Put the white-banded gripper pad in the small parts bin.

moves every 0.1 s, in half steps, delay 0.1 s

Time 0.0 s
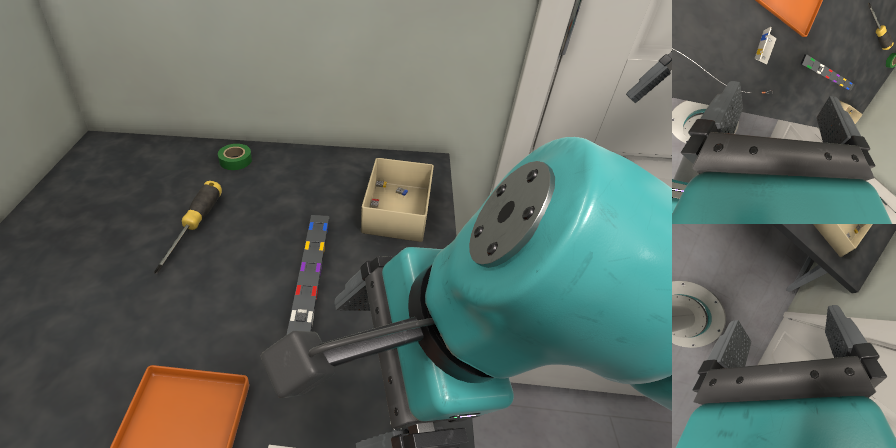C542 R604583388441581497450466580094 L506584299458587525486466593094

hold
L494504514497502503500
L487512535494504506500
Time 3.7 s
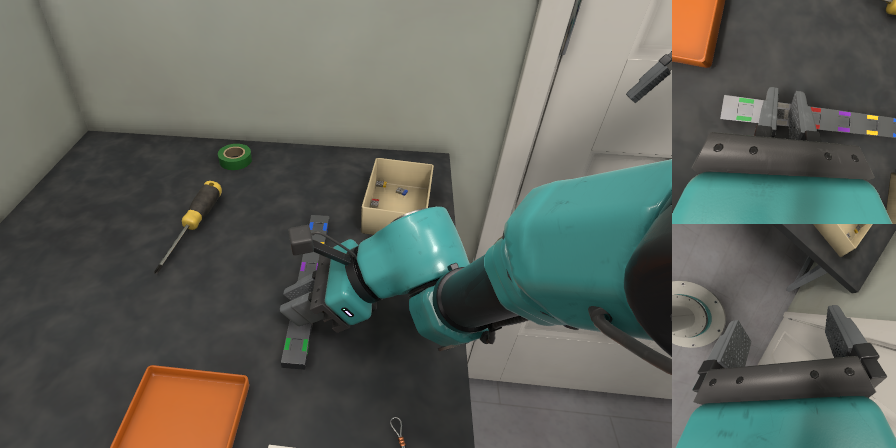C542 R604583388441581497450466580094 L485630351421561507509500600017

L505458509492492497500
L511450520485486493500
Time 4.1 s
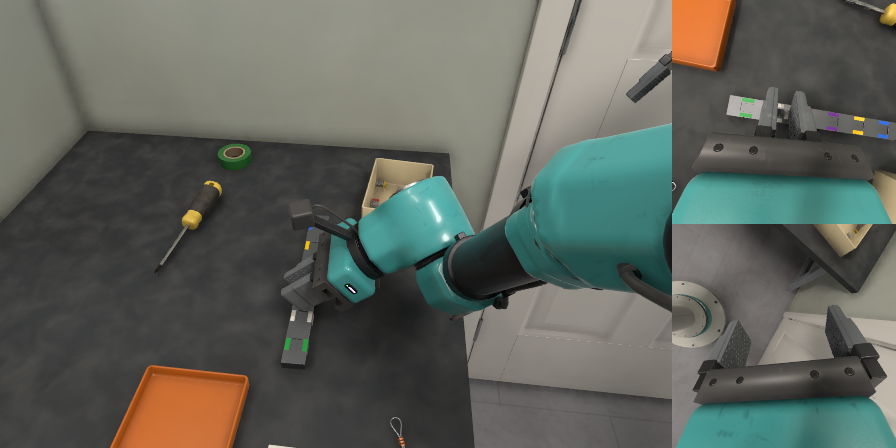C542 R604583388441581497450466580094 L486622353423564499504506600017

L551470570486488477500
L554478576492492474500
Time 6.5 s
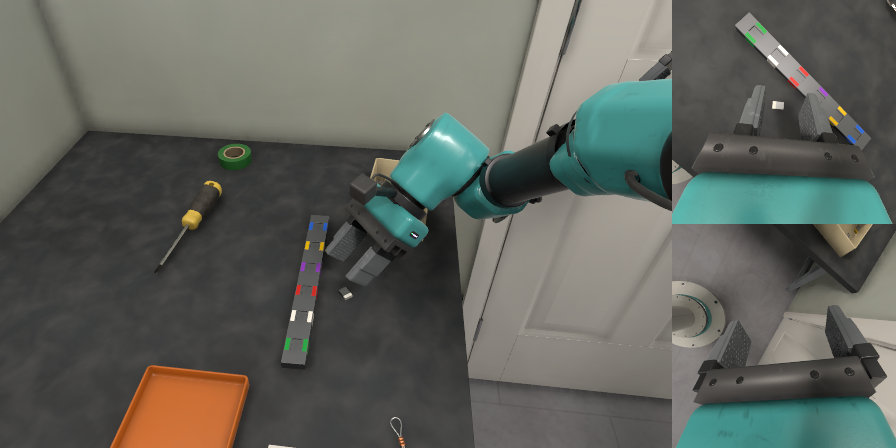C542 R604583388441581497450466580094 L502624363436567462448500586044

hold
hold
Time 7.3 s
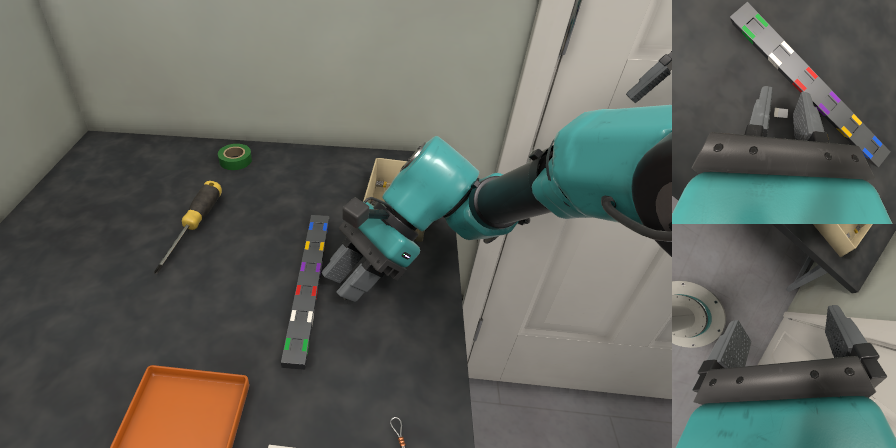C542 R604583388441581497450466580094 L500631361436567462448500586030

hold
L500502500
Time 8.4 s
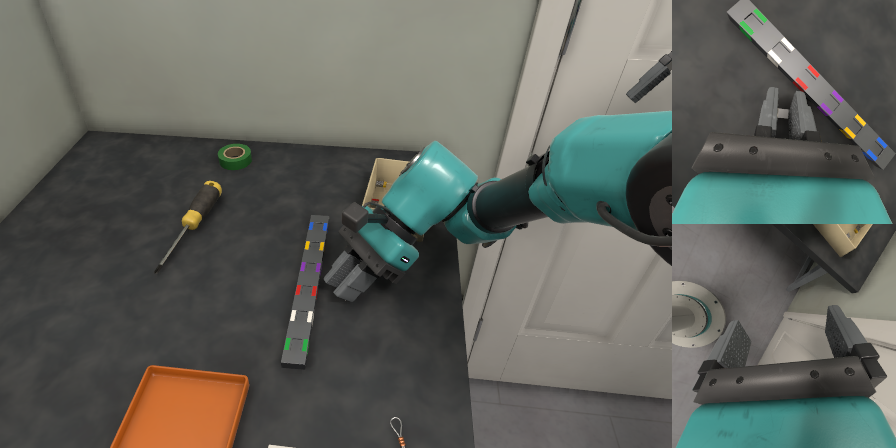C542 R604583388441581497450466580094 L500633361436567462448500586017

L501474501500500497500
L503456509499504487500
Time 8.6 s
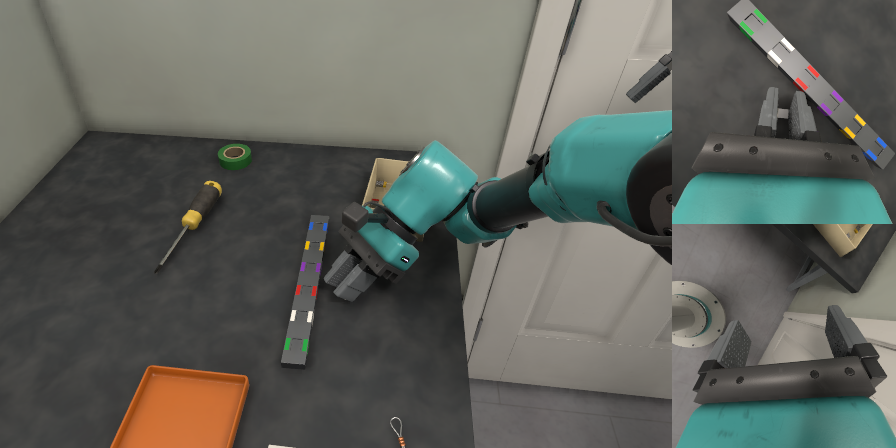C542 R604583388441581497450466580094 L500632361436567462448500586017

L505444517498510477500
L511444531498516472500
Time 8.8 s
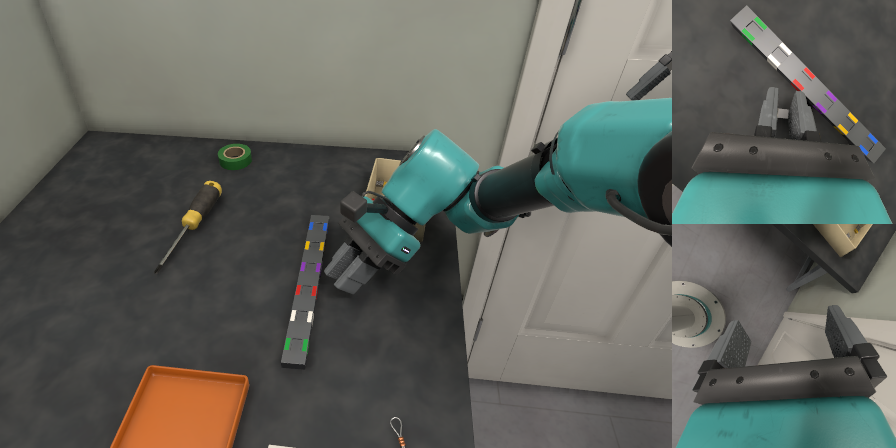C542 R604583388441581497450466580094 L500627362438569462449502586017

L517454544499520470500
L523466553502522470500
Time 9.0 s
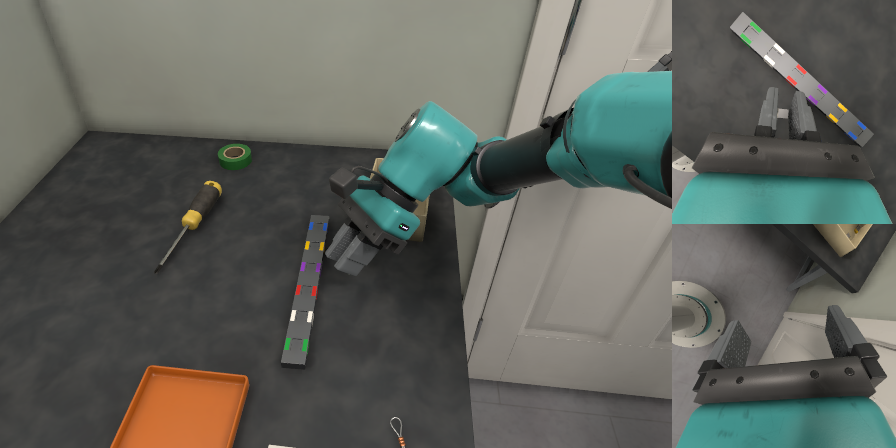C542 R604583388441581497450466580094 L501621365444575465455508589017

L528474561503524472500
L534482570506526475500
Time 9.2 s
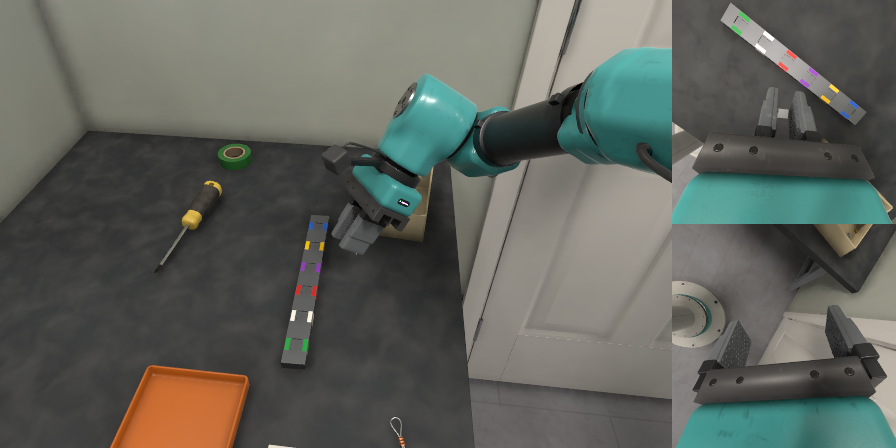C542 R604583388441581497450466580094 L504617370450581470464512592017

L537486576508526476500
L539492581510528479500
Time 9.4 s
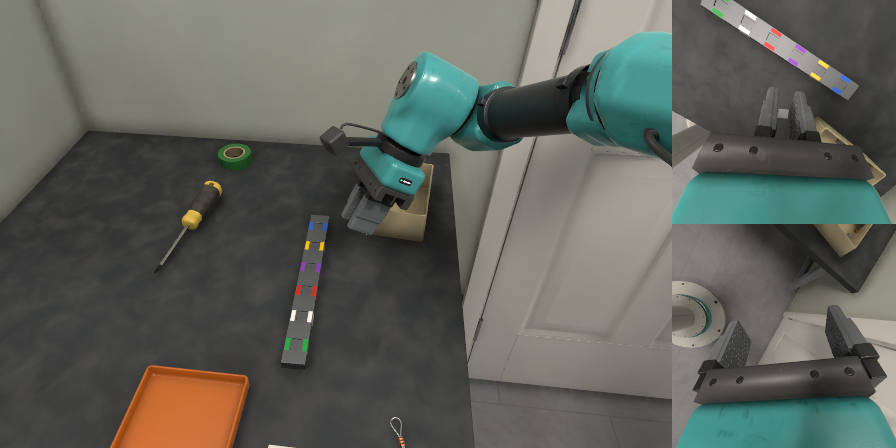C542 R604583388441581497450466580094 L507615378456586476474513596017

L543496586513528482500
L545500587513528485500
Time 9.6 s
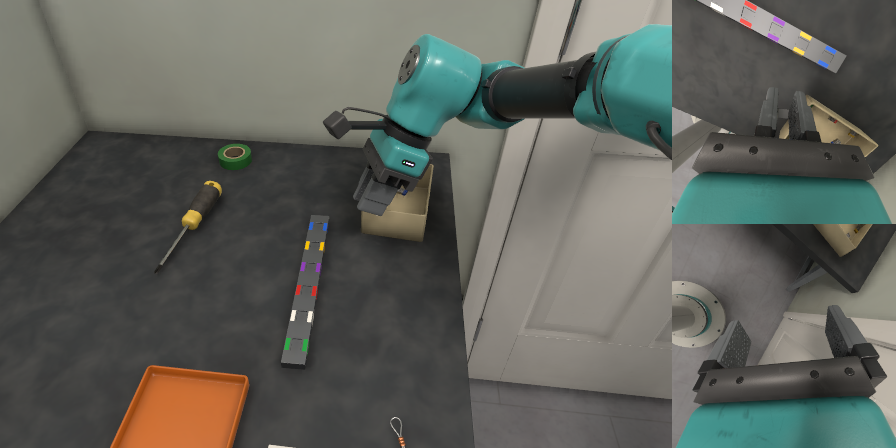C542 R604583388441581497450466580094 L512614387461591483485512598017

L543502586513526488500
L534504570513520493500
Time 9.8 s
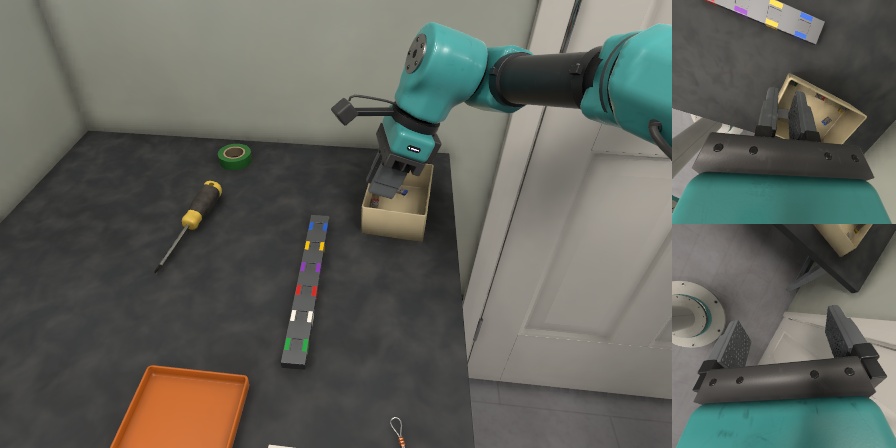C542 R604583388441581497450466580094 L517614397466594492497507600017

L529504556511516495500
L515502530
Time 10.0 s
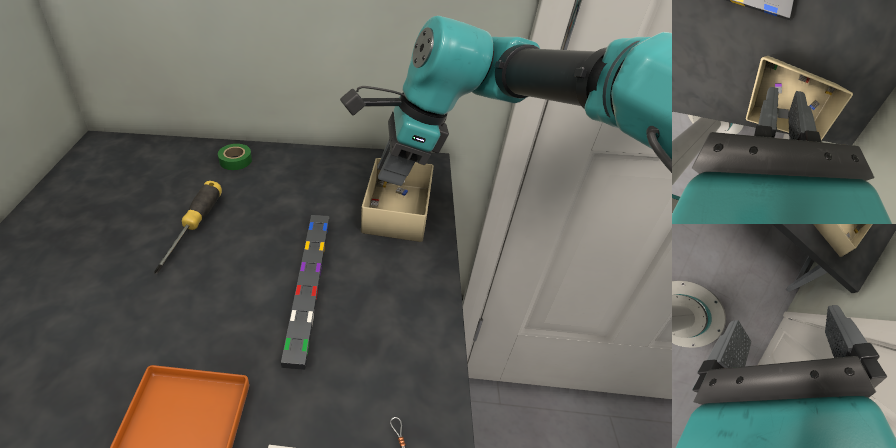C542 R604583388441581497450466580094 L521615405468595499505503600017

hold
L500500500
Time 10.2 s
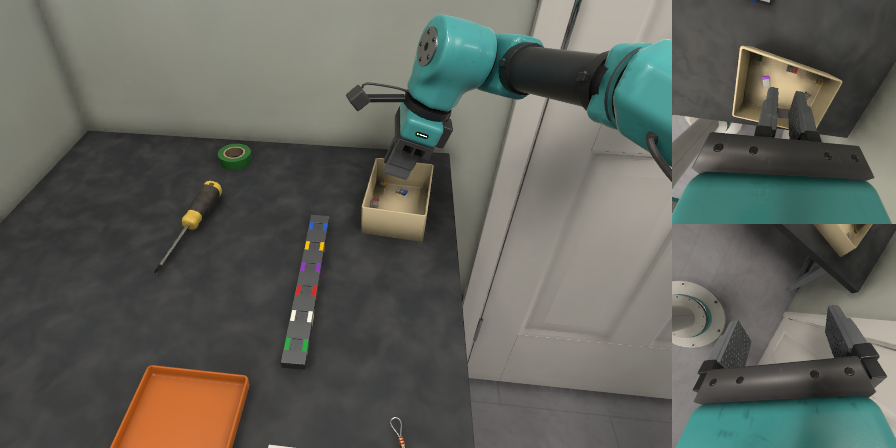C542 R604583388441581497450466580094 L523615408469595502508500600017

hold
hold
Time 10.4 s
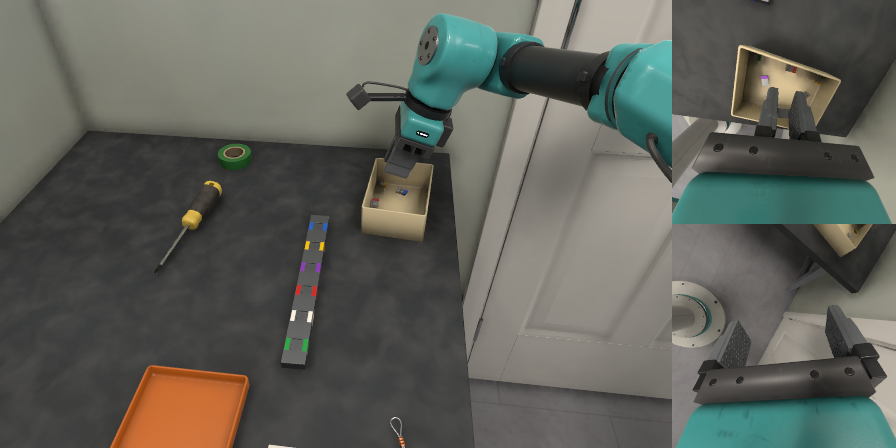C542 R604583388441581497450466580094 L523615408469595502508500600017

hold
L501522501
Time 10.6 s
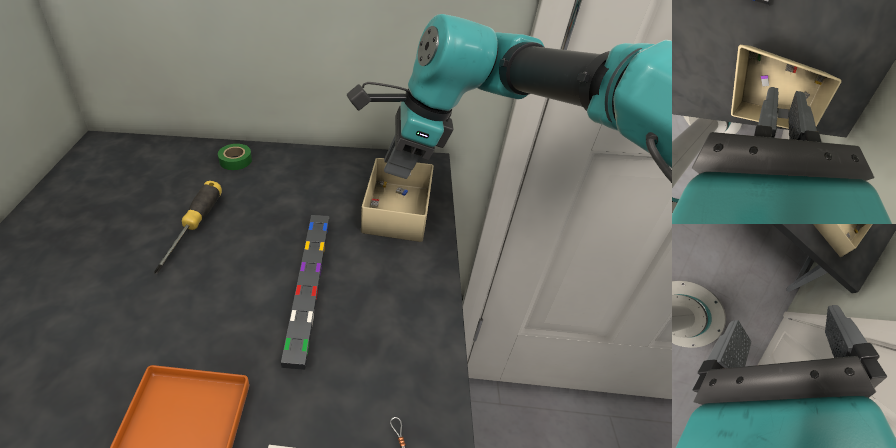C542 R604583388441581497450466580094 L523615408469595502508500600017

L500542503
L500556503
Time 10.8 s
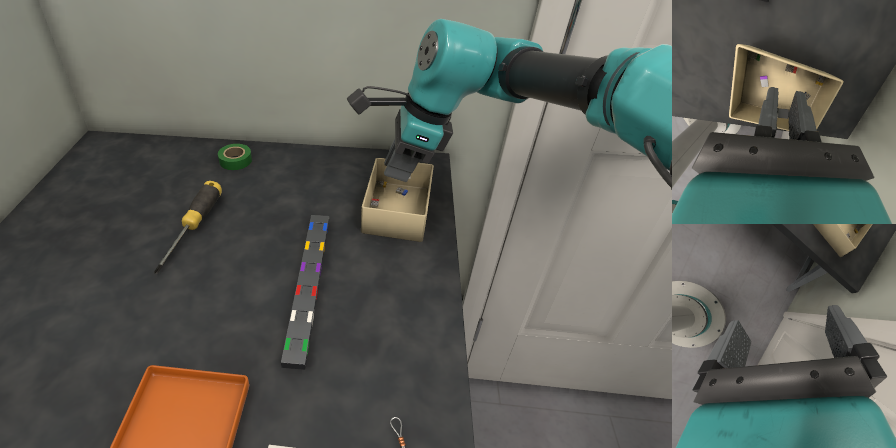C542 R604583388441581497450466580094 L523618409470595502508500600017

L499556501
L500550500
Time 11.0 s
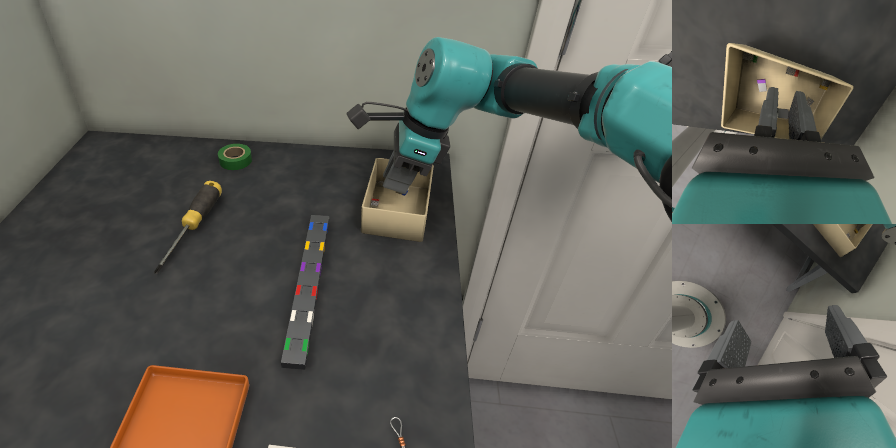C542 R604583388441581497450466580094 L523624409469595502508500600017

L500540500
L500528500
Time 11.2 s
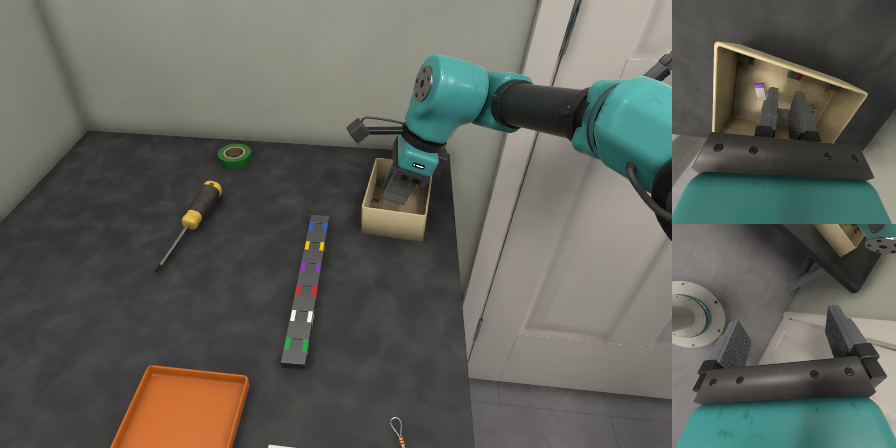C542 R604583388441581497450466580094 L523629409469595502508500600017

L500520500
L500510500
